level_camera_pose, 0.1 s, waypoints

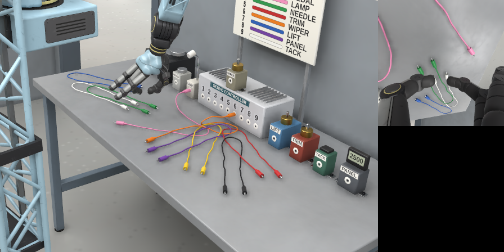R -129 772 1785, -25 96 15, -84 -14 -52, 24, tips 0 -25 158, 30 123 159, 0 22 160, -30 119 162. Camera 866, 2 45 89, 100 -4 0
R468693696475596515416486448024t500500500i500500500m500500500r500500500

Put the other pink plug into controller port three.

R465694692472595511426486434023i500503498r500503497
